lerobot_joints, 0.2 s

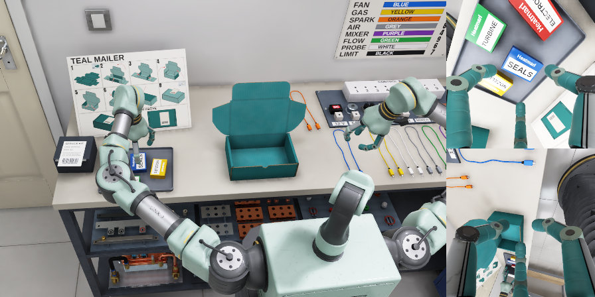R joints 116 60 -84 115 -105 109 54, 444 -251 1051, 25 25 -94, -85 51 -9, 40, tips 0 -28 147, 24 14 147, -24 14 146. L joints 95 49 -83 62 -134 120 35, 595 438 913, 7 0 -100, 47 88 3, 80, tips 0 48 146, 42 -24 147, -42 -24 147. Torso joints 249. Base. Camera -416 333 1977, 67 -13 -73, -14 -99 4
{"right_j1.pos": 116.3, "right_j2.pos": 60.0, "right_j3.pos": -84.4, "right_j4.pos": 114.7, "right_j5.pos": -105.4, "right_j6.pos": 108.7, "right_j7.pos": 53.8, "right_grip.pos": 28, "right_thumb_x.pos": 0.0, "right_thumb_y.pos": -27.8, "right_thumb_z.pos": 146.6, "right_index_x.pos": 24.2, "right_index_y.pos": 13.9, "right_index_z.pos": 146.7, "right_middle_x.pos": -24.0, "right_middle_y.pos": 13.8, "right_middle_z.pos": 146.3, "left_j1.pos": 94.8, "left_j2.pos": 48.9, "left_j3.pos": -82.7, "left_j4.pos": 62.5, "left_j5.pos": -134.1, "left_j6.pos": 119.7, "left_j7.pos": 34.6, "left_grip.pos": 57, "left_thumb_x.pos": 0.0, "left_thumb_y.pos": 48.3, "left_thumb_z.pos": 146.4, "left_index_x.pos": 41.6, "left_index_y.pos": -24.1, "left_index_z.pos": 146.7, "left_middle_x.pos": -41.6, "left_middle_y.pos": -24.1, "left_middle_z.pos": 146.6, "t1.pos": 249.0, "forward.pos": 0.0, "left.pos": 0.0, "turn_left.pos": 0.0}

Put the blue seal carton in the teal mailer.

{"right_j1.pos": 116.2, "right_j2.pos": 60.0, "right_j3.pos": -84.4, "right_j4.pos": 114.7, "right_j5.pos": -105.5, "right_j6.pos": 108.7, "right_j7.pos": 53.8, "right_grip.pos": 28, "right_thumb_x.pos": 0.0, "right_thumb_y.pos": -27.6, "right_thumb_z.pos": 146.4, "right_index_x.pos": 24.1, "right_index_y.pos": 13.8, "right_index_z.pos": 146.6, "right_middle_x.pos": -23.4, "right_middle_y.pos": 13.4, "right_middle_z.pos": 146.6, "left_j1.pos": 91.3, "left_j2.pos": 49.4, "left_j3.pos": -81.5, "left_j4.pos": 63.1, "left_j5.pos": -133.4, "left_j6.pos": 116.4, "left_j7.pos": 35.4, "left_grip.pos": 57, "left_thumb_x.pos": 0.0, "left_thumb_y.pos": 48.6, "left_thumb_z.pos": 146.4, "left_index_x.pos": 41.5, "left_index_y.pos": -24.7, "left_index_z.pos": 146.7, "left_middle_x.pos": -41.6, "left_middle_y.pos": -24.6, "left_middle_z.pos": 146.7, "t1.pos": 249.0, "forward.pos": 0.2, "left.pos": -0.2, "turn_left.pos": 0.0}
